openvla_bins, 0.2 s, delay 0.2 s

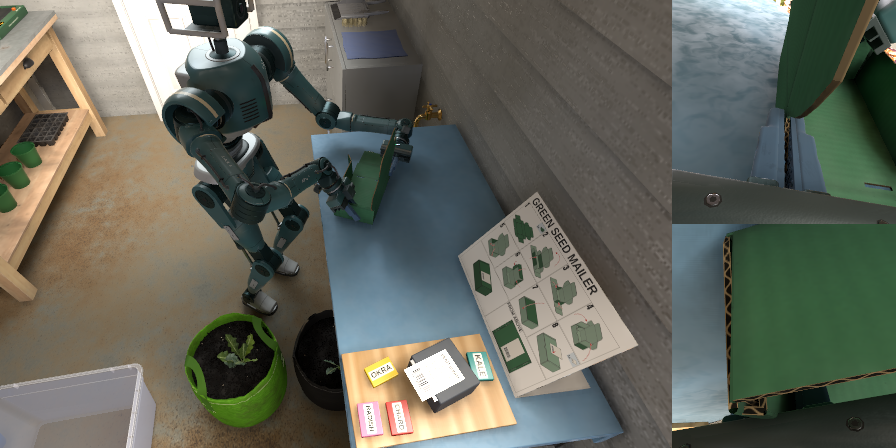R 70 -31 1280, 58 66 48, 33 -72 61, 13. L 189 -187 1374, -34 84 -43, -94 -26 23, 3. Base. Camera 975, 0 -65 -76

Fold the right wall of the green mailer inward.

128 128 128 128 128 128 30 128 128 128 128 128 128 1 128 128 128
